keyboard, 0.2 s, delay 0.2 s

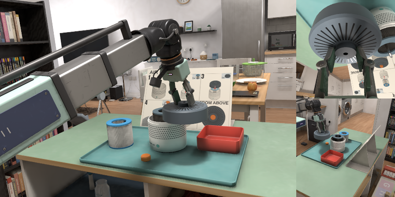R 99 191 820, 24 93 27, -75 0 66, 41. Camera 405, -2 21 98, 100 8 0

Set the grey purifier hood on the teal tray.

> d2 f43 s5 e1 x10
